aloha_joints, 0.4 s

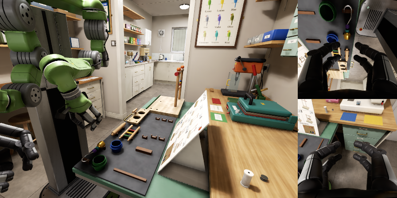R joints 54 -21 48 90 90 -114 68, 471 -400 249, 77 28 -57, 34 -94 0, 30, tips 18 -23 147, 18 23 146, -18 22 146, -18 -22 147. L joints -59 -3 82 15 45 -143 120, 326 -120 165, 2 34 -94, -99 -10 -6, 34, tips 18 25 147, 18 -25 146, -18 -25 147, -18 25 146. Torso joints 737. Base. Camera 775 -465 462, -42 85 -33, 89 45 3
[-1.035, -0.061, 1.439, 0.270, 0.779, -2.504, 2.092, 0.27, 0.018, 0.025, 0.147, 0.018, -0.025, 0.146, -0.018, -0.025, 0.147, -0.018, 0.025, 0.146, 0.946, -0.374, 0.844, 1.566, 1.569, -1.994, 1.191, 0.23, 0.018, -0.023, 0.147, 0.018, 0.023, 0.146, -0.018, 0.022, 0.146, -0.018, -0.022, 0.147, 0.737, 0.000, 0.000, 0.000]

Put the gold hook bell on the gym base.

[-1.035, -0.062, 1.435, 0.272, 0.775, -2.499, 2.088, 0.27, 0.018, 0.025, 0.147, 0.018, -0.025, 0.146, -0.018, -0.025, 0.147, -0.018, 0.025, 0.146, 0.946, -0.378, 0.846, 1.564, 1.566, -1.989, 1.185, 0.24, 0.018, -0.023, 0.147, 0.018, 0.023, 0.146, -0.018, 0.023, 0.146, -0.018, -0.022, 0.146, 0.702, 0.000, 0.000, 0.000]
